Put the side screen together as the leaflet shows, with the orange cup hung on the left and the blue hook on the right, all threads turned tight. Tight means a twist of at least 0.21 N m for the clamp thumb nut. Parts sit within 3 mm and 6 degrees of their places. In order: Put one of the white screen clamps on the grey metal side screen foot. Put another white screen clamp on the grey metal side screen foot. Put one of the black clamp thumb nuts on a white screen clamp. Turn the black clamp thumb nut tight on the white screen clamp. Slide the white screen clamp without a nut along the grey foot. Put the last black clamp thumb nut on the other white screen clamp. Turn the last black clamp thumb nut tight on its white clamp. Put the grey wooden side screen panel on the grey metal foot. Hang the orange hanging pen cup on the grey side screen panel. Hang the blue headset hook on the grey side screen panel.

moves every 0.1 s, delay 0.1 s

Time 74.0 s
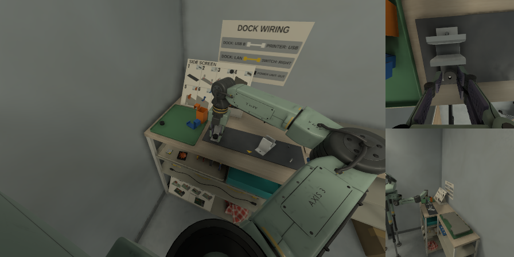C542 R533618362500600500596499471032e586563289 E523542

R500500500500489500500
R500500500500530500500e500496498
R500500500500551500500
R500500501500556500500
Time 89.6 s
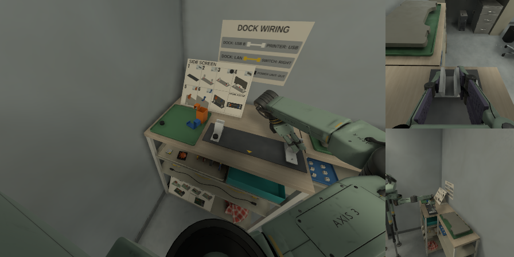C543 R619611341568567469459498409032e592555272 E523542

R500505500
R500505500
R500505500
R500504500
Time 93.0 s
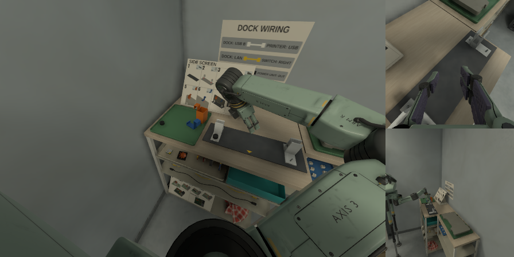C542 R562598360552584515537493408047e586549281 E523542

R445500518496476509500
R445500518496475508500
R444501518495475507500
R444500518494475507500
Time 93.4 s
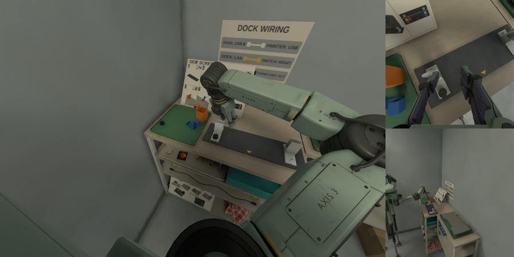C542 R539598368535590525568494427047e581551291 E523542

R444500517493475507500
R444501517493474506500e479512532
R444501517492474505500
R445501517492475504500
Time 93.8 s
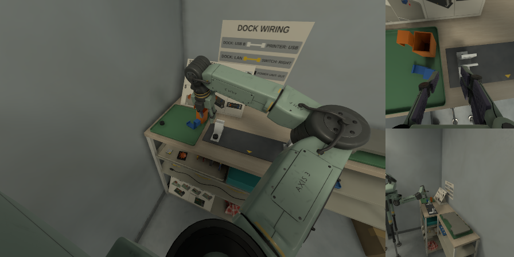C542 R516598375517595525590495457047e572555305 E523542

R444500517492474504500
R446501516491474503500
R445504516491475503500
R445508517492476502500
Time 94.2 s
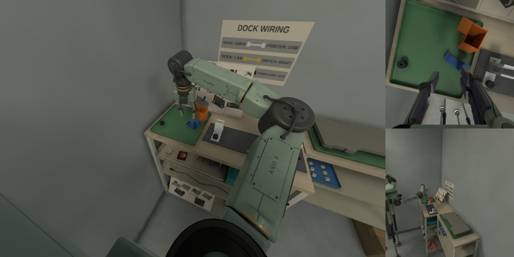C542 R493598382505599515600496494047e555558319 E523542

R447513516493477502500
R449516515493478501500
R455519513494481500500
R462518511496485499500
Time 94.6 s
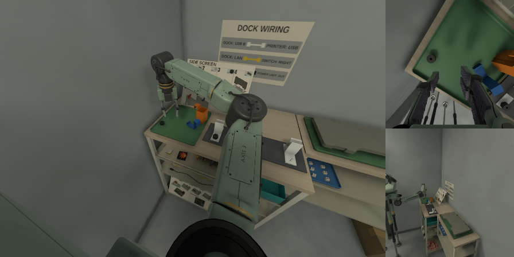C543 R470604389500600504596499527047e534562329 E523542

R474515508497490500500
R484510505498494500500
R494505503
R498501502501499500500
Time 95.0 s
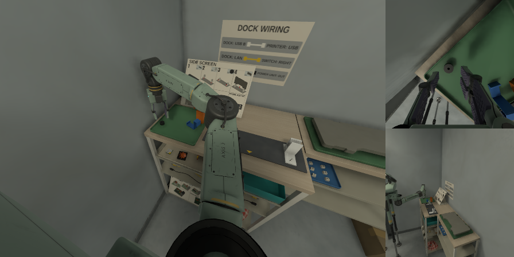C542 R460609392500600499592501540047e525565331 E523542

hold
hold
R500500500
hold
hold
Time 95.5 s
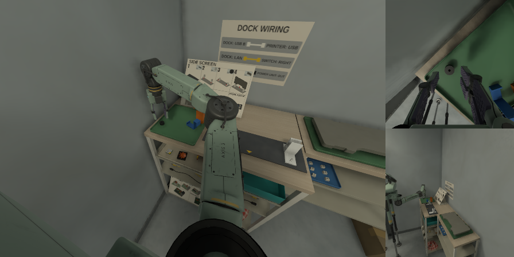C542 R460609392499600500592501540047e526565331 E523542

R500510500499500498489
R500521500
R500528500
R500525500
R500519500
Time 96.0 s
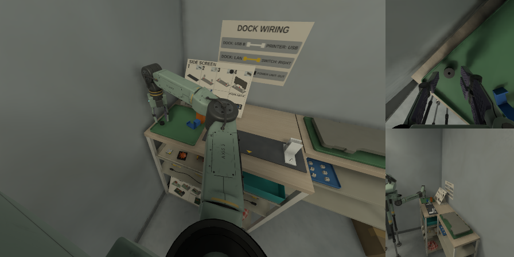C542 R460617392499600500592500540047e528569332 E523542

R500513500
R500507500
hold
R500501500499499499500
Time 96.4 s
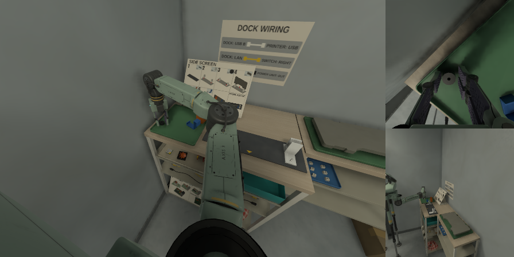C542 R460621392499600500592501540036e528571332 E523542

R500501500499499499477
hold
hold
hold
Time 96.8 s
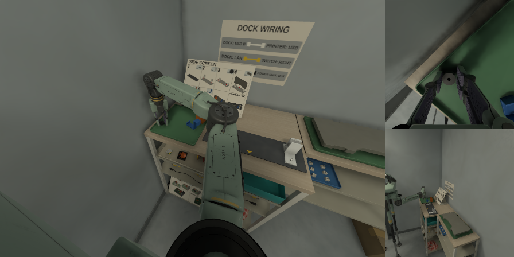C542 R460622392499600500592501540025e528571332 E523542

hold
hold
hold
hold
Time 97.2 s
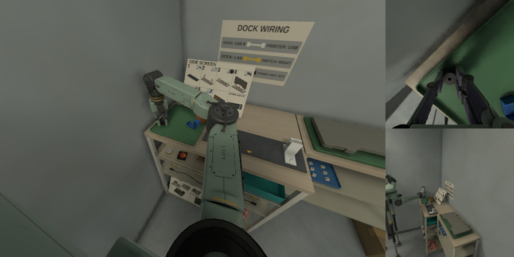C542 R460622392499600500592501540025e528571332 E523542

R501486499
R505472498e498489499
R511458496
R520456492
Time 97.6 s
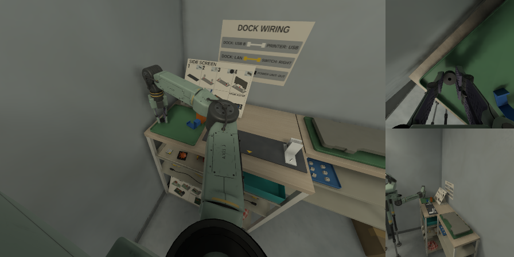C542 R463612391500600500591500541025e528567331 E523542

R534466486500498500500
R546481481500497500500e546485483
R553492479499497500500e552485477
R554496478499497500500
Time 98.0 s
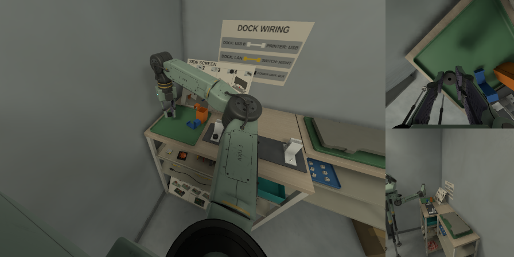C542 R482601383500600500590500544025e545559324 E523542

R554498477499497500500
R555498477499497500500
R554498477499497500500
R554498478499497500500
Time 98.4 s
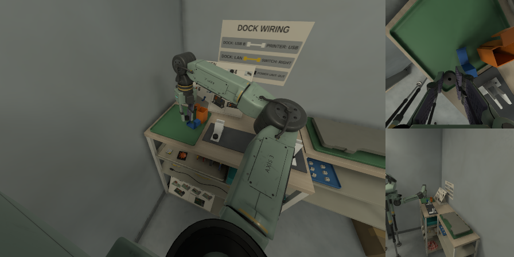C542 R502600374500600500588500548025e565559312 E523542

R555498477499497500500e538495463
R554499477499497500500e535490459
R554499478500497500500
R555499478500497500500
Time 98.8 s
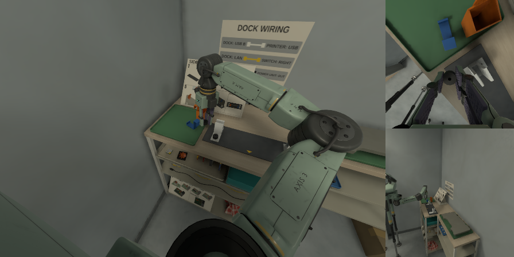C542 R525600365500600500586500552025e581557295 E523542

R554500477499496500500
R553500477499496499500
R554500478499497499500e518492457
R553500478500497500500e515491457
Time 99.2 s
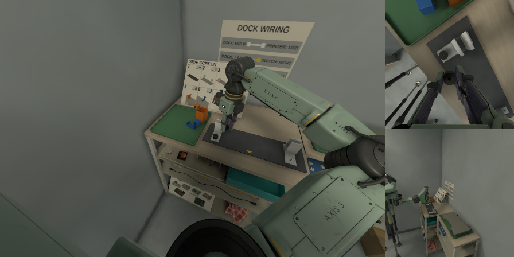C543 R548600355500600500583500556025e591558278 E523542

R554500478500497500500
R553501478500497500500
R553502478499497499500
R554502477499497499500e506498466
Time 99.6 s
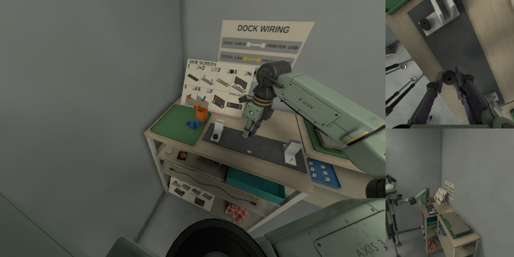C543 R570600346500600500580500560025e596559261 E523542

R553502478500497500500e503492465
R553501478500497500500
R554502477500497499500
R553503478500497499500
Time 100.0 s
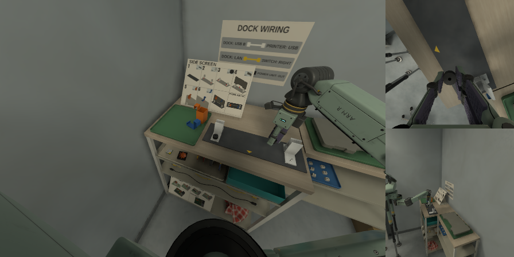C543 R595601335500600500577500564025e598558248 E523542

R547507481500497499500
R540513484500497500500
R526520489
R515524493
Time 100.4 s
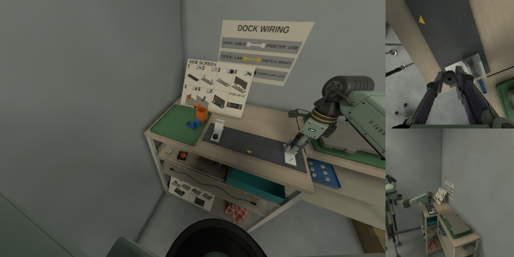C542 R609606329499600500575501566025e599563241 E523542

R506523497
R502517500
R501510500
R500503500
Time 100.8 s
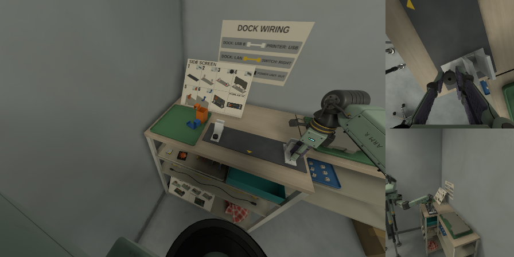C543 R611614328500600500575500566025e599567240 E523542

hold
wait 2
R500501500
R500503500
R499505500
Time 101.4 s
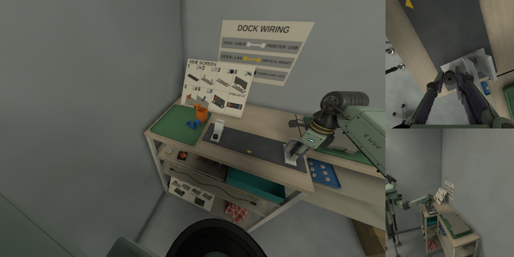C542 R611614328500600500575500566025e600567240 E523542

R499506500
R500506500
R500506500
R500506500
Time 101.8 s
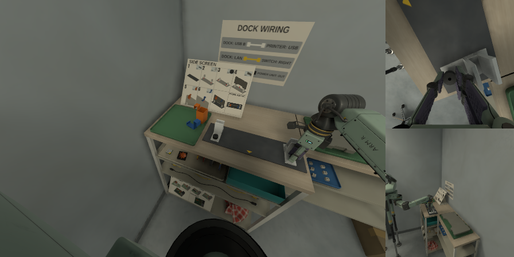C543 R611617328500600500575500566025e600568239 E523542

R500505500
R500505500
R500505500
R500504500
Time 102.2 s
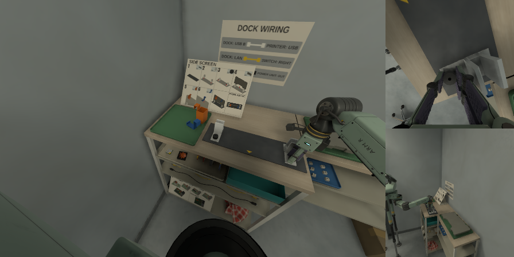C542 R611619328500600500575500566025e600569239 E523542

R500500500
hold
hold
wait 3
R500500500500505500504
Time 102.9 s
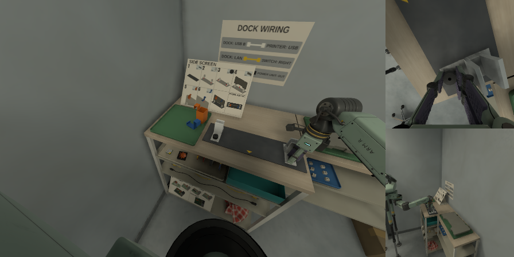C542 R611619328500600500575500566025e600569239 E523542

R500501500500513500500
R500501500500531500500
R500501500500547500500
R500501500499556500500
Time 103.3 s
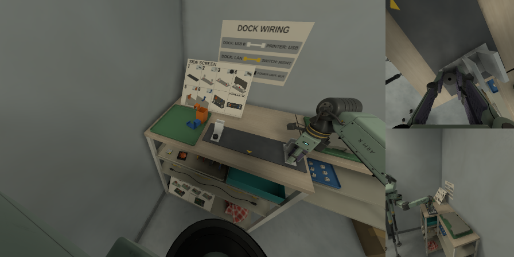C542 R611619328500600500592500540025e600567239 E523542

R500501500499557500500
R499501500500557500500
R499501500500556500500
R499501500499558500500
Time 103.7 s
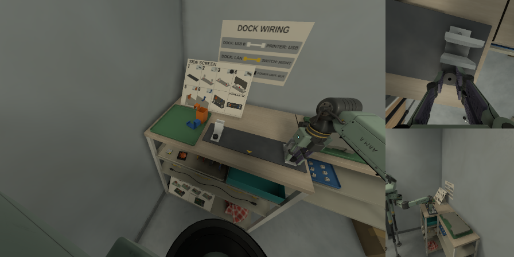C542 R611619328500600500592500461025e599563239 E523542

R499501500499557500500
R499501500500557500500
R499500501500556500500
R499500501500557501500e498492501
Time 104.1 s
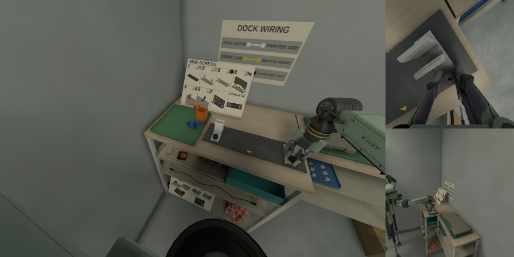C542 R611619328500600500533500406025e598559239 E523542

R499500501500557501500
R499500501500557500500
R499500501500557500500
R499500501500556500500
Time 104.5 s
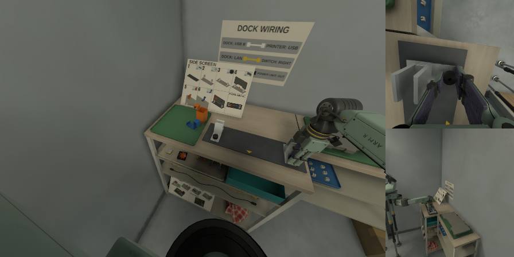C542 R611619328500600500453500412025e596554239 E523542

R499500501500549500500
R499500501500512501500
R499500502500471500510
R499500502500448500508
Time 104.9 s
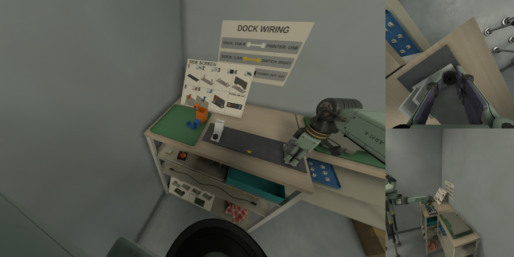C542 R611619328500600500422500437025e596552239 E523542

R499500501500442500500
R500500500500444501500
R501500499500443500500e505517499
R500500500500444500500
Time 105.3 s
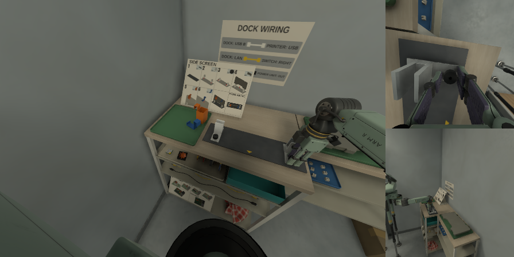C542 R611619328500600500493500400033e597558239 E523542

R500501500500444500500
R500500500500443500500
R500500500500444500500
R500500500500445500500
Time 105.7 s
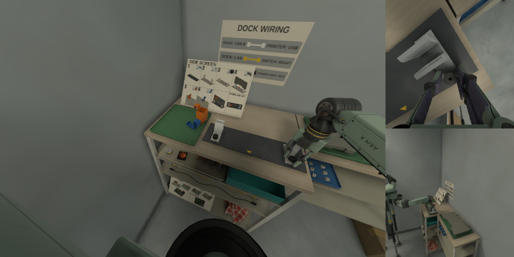C543 R611619328500600500569500427033e599563239 E523542

R500501500500444500500
R500500500500444500500
R500500500500444500500
R500500500500443500500
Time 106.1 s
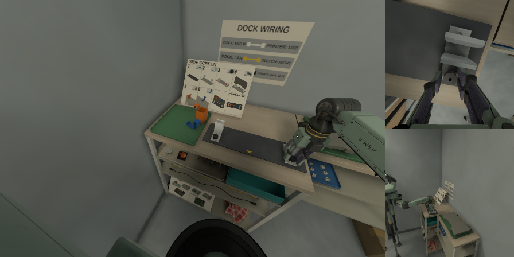C543 R611619328500600500600500499033e599566239 E523542

R500500500500443500500
R500500500500444500500
R500500500500443500500
R500500500500444500500
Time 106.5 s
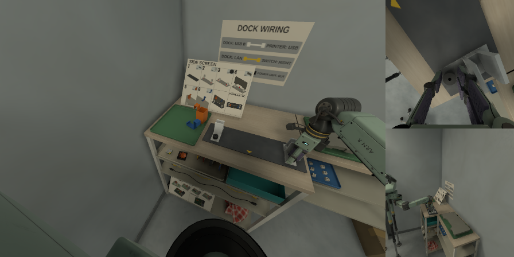C542 R611619328500600500568500573033e600569239 E523542

R500500500500444500500
R500500500500444500500
R500500500500444500500
R500500500500445500500
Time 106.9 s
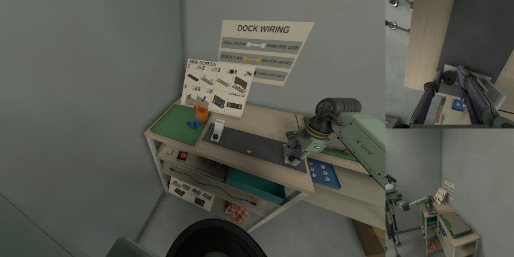C543 R611619328500600500492500600033e600572239 E523542

R500500500500452500488
R500500500500489500500
R500500500500530500500e500500500
R499500501500553500500
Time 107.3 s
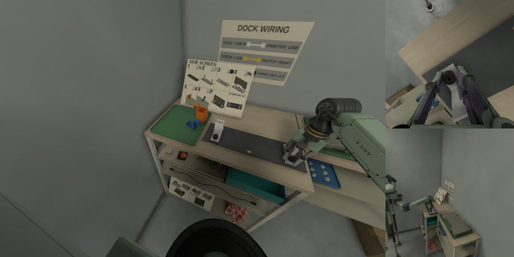C542 R611619328500600500456500590026e600573239 E523542

R499500501500557500500
R499500501500557500500
R499500501500558500493
R499500501500558500504
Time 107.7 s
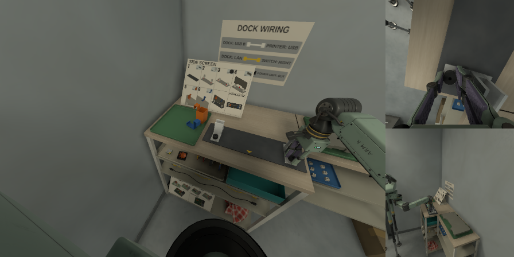C542 R611619328501600500533500594025e600570239 E523542

R499500501500559500500
R500500501500559500500
R500500501500557500500
R500500501500557500500
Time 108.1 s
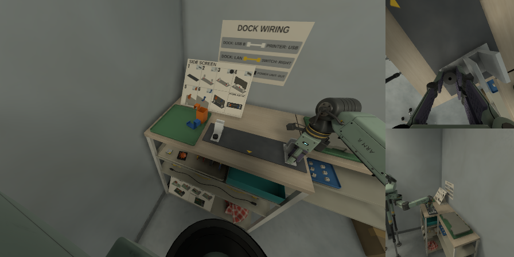C542 R611619328500600499592500540025e600567239 E523542

R500500501500559500500e499495500
R500500501500557500500
R500500501500557500500
R500500501500557500500
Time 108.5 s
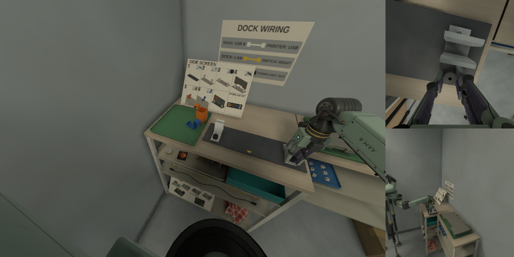C542 R611619328500600499591500459025e599564239 E523542

R500500501500557500500
R500500501500557500500
R500500501500556500500
R500500501500557500500
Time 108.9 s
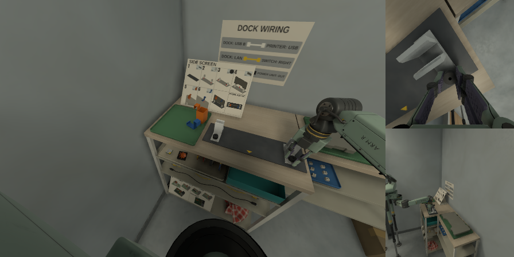C542 R611619328499600500522500402025e598560239 E523542

R500500500500556500500
R500500500500556500500
R500500500499556500500e497490501
R499500500500556500500
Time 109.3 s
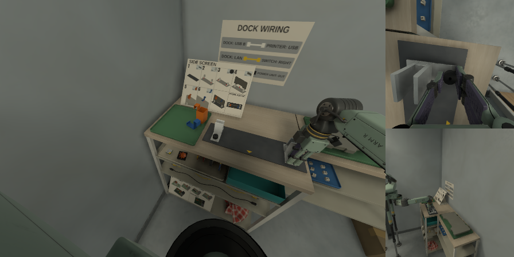C542 R611619328500600500444500417025e596555239 E523542

R499500500500553500500
R499500500500534500500
hold
hold
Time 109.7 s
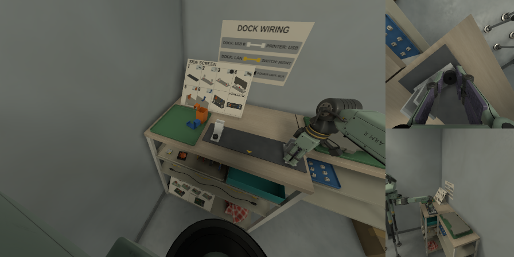C543 R611619328500600501411501455025e595551239 E523542

hold
R499499500500477500510
R499499500500454500508
R499500500500443500500
